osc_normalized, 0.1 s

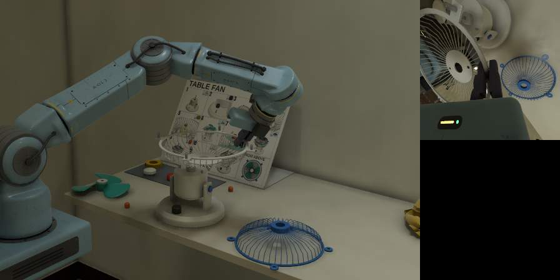R 562 -268 233, -6 54 -84, 83 -44 -34, 6. Camera -748 -1129 735, 77 56 -30, 60 -80 2

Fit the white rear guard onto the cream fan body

[-0.011, 0.032, 0.021, 0.001, 0.003, -0.209, 1.00]
